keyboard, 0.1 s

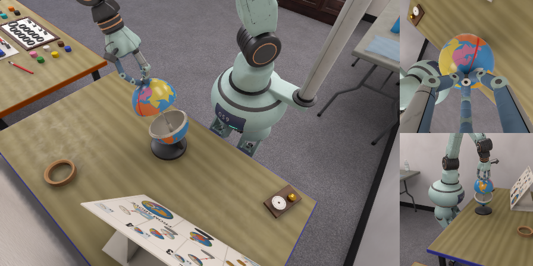R -145 436 542, 37 92 -15, -77 39 51, 11, tips 0 -13 146, 10 7 146, -14 7 146. Base. Camera 741, 5 78 62, 100 -6 0

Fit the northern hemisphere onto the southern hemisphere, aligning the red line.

> d3 f6 s1 x11
